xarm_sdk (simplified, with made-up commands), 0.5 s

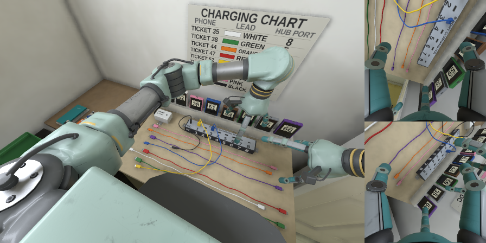R 431 -162 181, 33 52 -79, 79 30 53, 142, tips 0 -82 147, 71 40 147, -70 41 146. L 504 -23 172, -1 0 -100, 54 84 0, 142, tips 0 83 147, 71 -41 146, -71 -41 146. Base. Head 27 50. Camera 97 31 598, 57 29 -77, 45 -89 0
right.set_servo_cartesian([430.5, -161.5, 181.2, 146.2, -18.0, 122.7])
right.set_gripper_position(850)
right.move_thumb(0.0, -82.2, 146.9)
right.move_index(71.0, 40.5, 146.7)
right.move_middle(-70.4, 40.6, 146.4)
left.set_servo_cartesian([504.5, -22.8, 172.5, -179.9, -0.3, 147.5])
left.set_gripper_position(850)
left.move_thumb(0.0, 82.5, 146.6)
left.move_index(70.9, -41.2, 146.4)
left.move_middle(-71.2, -40.9, 146.4)
base.move(0.0, 0.0, 0.0)
head.move(26.8, 50.0)

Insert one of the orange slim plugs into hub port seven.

right.set_servo_cartesian([429.7, -160.5, 181.6, 146.2, -17.9, 122.7])
right.move_thumb(0.0, -82.1, 147.0)
right.move_index(71.4, 40.6, 146.5)
right.move_middle(-70.8, 40.6, 146.3)
left.set_servo_cartesian([503.8, -21.9, 172.8, -179.9, -0.2, 147.5])
left.move_index(70.6, -41.2, 146.1)
left.move_middle(-70.4, -40.5, 146.5)
base.move(-10.2, 54.1, 17.6)
